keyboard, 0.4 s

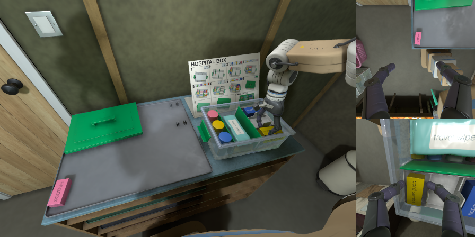R 375 486 407, 9 98 -20, -20 22 96, 46, tips 0 -31 146, 0 31 146. L -440 217 142, 0 100 0, 95 0 31, 91, tips 0 54 146, 0 -53 147. Base. Head -18 46. Camera 601, 0 72 69, 100 0 0

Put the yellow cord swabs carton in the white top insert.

R> a5 r33 s2 q1 j1 z2 thumb 0 -1 0
